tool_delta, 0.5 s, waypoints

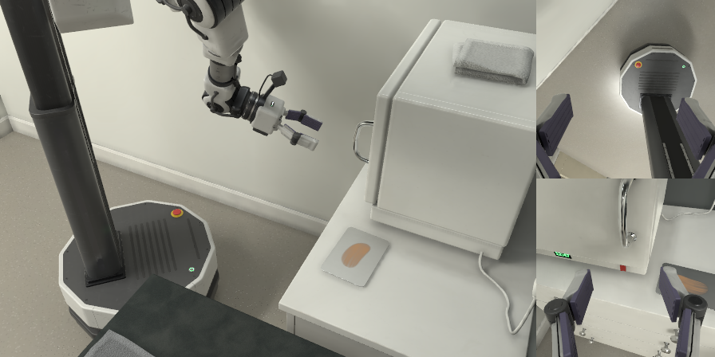R 88 637 941, 91 38 -18, -19 0 -98, 65. L -151 556 1681, 0 100 0, 30 0 -95, 96. Camera 1642, -1 63 78, 100 2 0

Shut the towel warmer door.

R500499498500500500500 L500500500500500500500
